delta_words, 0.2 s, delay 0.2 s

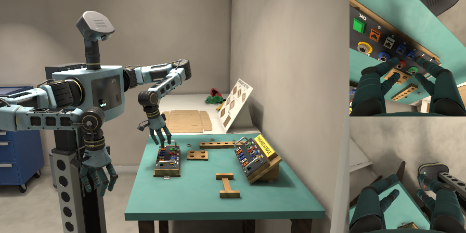R -247 450 844, 0 100 0, -85 0 53, 38, tips 18 -27 131, 19 27 131, -19 26 131, -19 -26 131. L -68 467 1296, 25 96 14, -53 1 85, 33, tips 19 24 131, 19 -25 131, -19 -24 131, -19 24 131. Base. Camera 561, -1 26 97, 100 3 0

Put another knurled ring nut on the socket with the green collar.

R right 0 open 1i500501500m500500500r500500500 L right 72 away 89 tipnear 2 ccw 41 tipleft 2 close 1t500500500i500500500m500499500r500501500 B500500500
